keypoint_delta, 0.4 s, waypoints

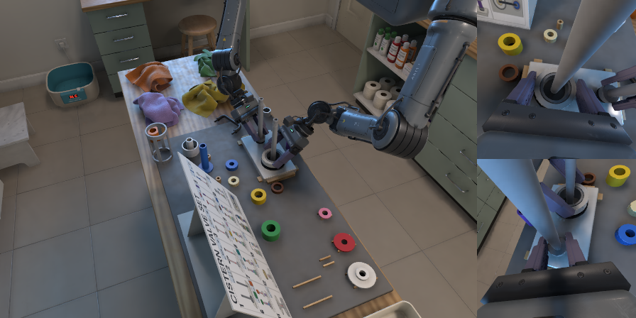R 56 855 917, 50 68 -53, -73 0 -69, 35. L 92 854 815, -69 68 -23, -31 0 95, 74. Base. Camera 1697, -2 73 68, 100 2 0

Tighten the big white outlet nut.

R557500523392501416379501487 L496500441566500611443500631 B500500500
